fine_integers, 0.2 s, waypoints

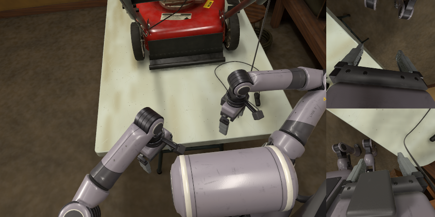R 239 -325 888, 0 0 -100, 0 -100 0, 94. L 339 -43 920, 0 0 -100, 0 100 0, 94. Camera 30 177 1676, 45 -40 -80, -75 -66 -9
23858,-32525,88821,-31414,4,8,9400,33935,-4303,91998,38,-31414,21,9400

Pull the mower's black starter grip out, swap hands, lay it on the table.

23857,-32524,86820,-31416,3,-1,9400,33935,-4304,90098,33,-31415,16,9400
